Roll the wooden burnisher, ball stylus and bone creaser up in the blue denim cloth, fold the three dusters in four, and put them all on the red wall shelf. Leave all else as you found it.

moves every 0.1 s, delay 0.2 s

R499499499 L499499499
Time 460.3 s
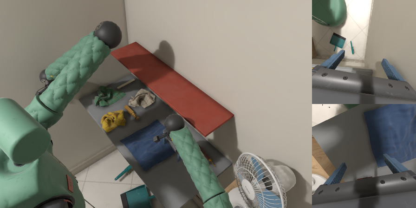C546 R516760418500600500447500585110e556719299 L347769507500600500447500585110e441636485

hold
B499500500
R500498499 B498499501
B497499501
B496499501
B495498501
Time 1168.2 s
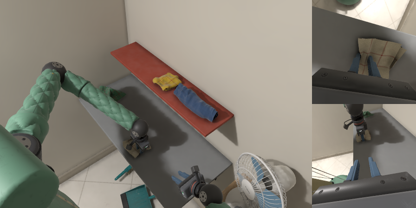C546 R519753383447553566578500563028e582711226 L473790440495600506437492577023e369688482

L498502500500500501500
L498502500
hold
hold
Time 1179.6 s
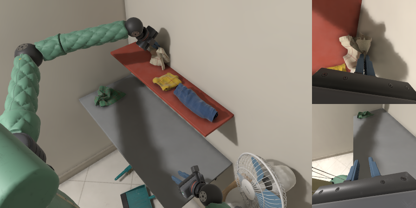C546 R519753383447553566578500563028e582711225 L497683534551576541559434547004e348661479

L492499492502500497500
L491500491503500496500
L489501491503500496500
L489502490503500496500
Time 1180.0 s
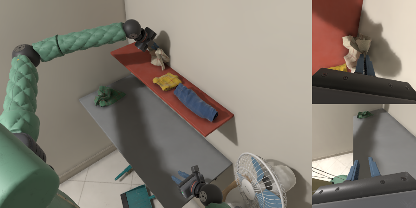C546 R519753383447553566578500563028e582711225 L496683532553573543557432546004e345662478

L490503490503500496500
L490504491503500496500
L491505491503500496500
L491504492503500497500
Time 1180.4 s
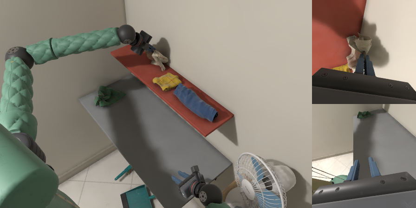C546 R519753383447553566578500563028e582711225 L491685529557568546553427543004e338663476

L493503492502500497500
L494502494502500498500
L497501496
L499500497
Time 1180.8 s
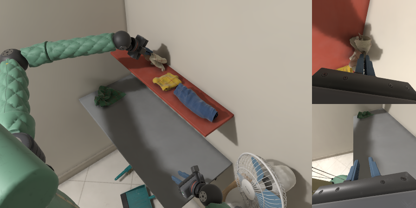C546 R519753383447553566578500563028e582711225 L488687526560564548549423540004e332664473

hold
hold
hold
L499497498
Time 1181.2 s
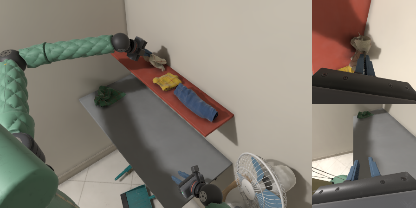C546 R519753383447553566578500563028e582711225 L487688525560563549549422539004e330665473

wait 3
L499498498
L497499497501500499500
L494500494
L492500492501500498500
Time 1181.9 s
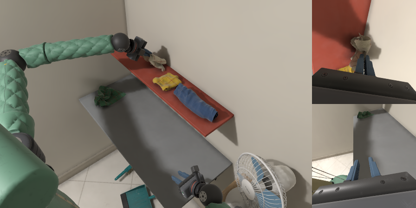C546 R519753383447553566578500563028e582711225 L487688525560563549549422539004e330665473

L490500491501500498500
L489501491502501498500
L490501490502501498500
L489502491502500498500
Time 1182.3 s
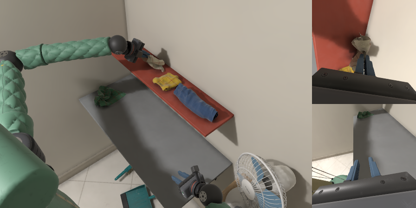C546 R519753383447553566578500563028e582711225 L484689523562561550547421539004e326665471

L490504490502500498500
L491506491502500498500
L491507492502500497500
L491507492502500497500
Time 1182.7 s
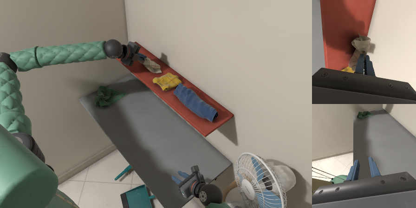C546 R519753383447553566578500563028e582711225 L480691520564558551545418536004e321666468

L492506493502500498500
L493505493501500498500
L495503494
L497501496501500499500
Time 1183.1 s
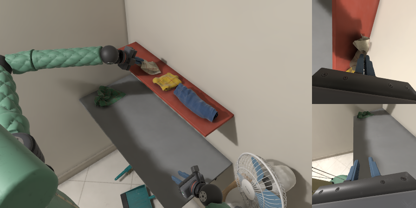C546 R519753383447553566578500563028e582711225 L476694517565554553542416534004e316666465

hold
hold
hold
hold
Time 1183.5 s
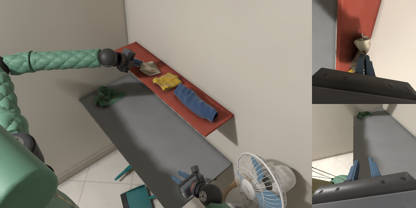C546 R519753383447553566578500563028e582711225 L475696516566553553541415533004e314666464

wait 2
L499499498
L498500497
L497502496501500499500
L496504495
L494507495501500498500
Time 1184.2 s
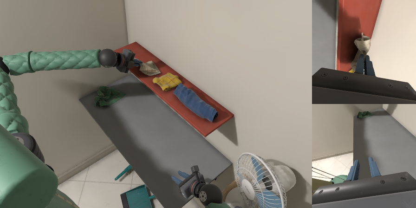C546 R519753383447553566578500563028e582711225 L475696516566553553541415533004e314666464

L494508495502501498500
L495508495
L497508496502500499500
L499509498501500498500
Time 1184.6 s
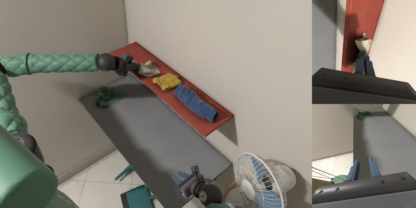C546 R519753383447553566578500563028e582711225 L473700514568550554539413531004e311666462

L501510499502500498500
L502508501
L504505501501500499500
L505503503
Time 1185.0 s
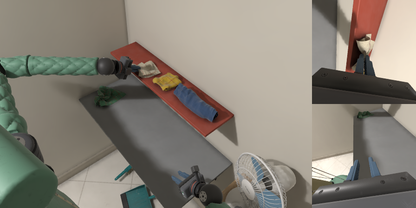C546 R519753383447553566578500563028e582711225 L472704514569548555538412530004e311666462

L506502503
L506502503
L505501502
L503500501
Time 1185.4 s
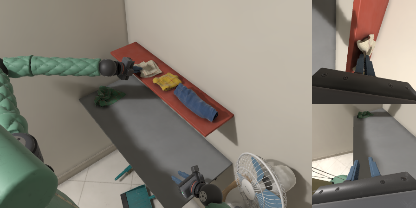C546 R519753383447553566578500563028e582711225 L475707516569547555537412529004e313667463

L502499500
hold
L500498499
hold
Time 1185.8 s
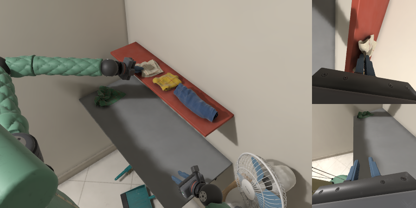C546 R519753383447553566578500563028e582711225 L476707517569547555537412529004e314667464

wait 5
L500498499
hold
L502498500
L504498501500500499509
L504498502
L503497501501500500510
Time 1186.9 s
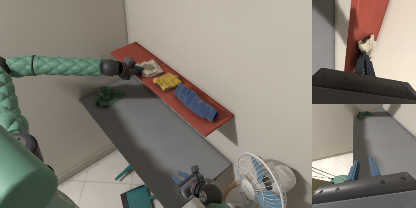C546 R519753383447553566578500563028e582711225 L477707517569547555537412529004e315667465

L501496499501500500505
L500497498
L498496497500500500504
L495495495
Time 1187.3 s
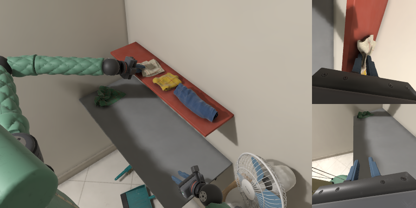C546 R519753383447553566578500563028e582711225 L478707518569547555536412529011e316667465

L492495492
L489496490
L488496490
L488495490
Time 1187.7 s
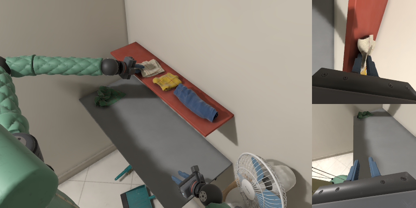C546 R519753383447553566578500563028e582711225 L476706517569547555537412529015e314667464

L489493491499500502500
L489490492497500504506
L489486494496500505500
L490483495495500506504
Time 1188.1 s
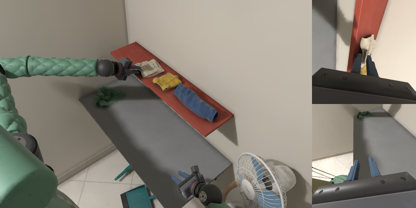C546 R519753383447553566578500563028e582711225 L471705513569548555537412530015e310666461

L491483495495500506500
L492484495496500506500
L494488497497500504500
L496492498498500503500
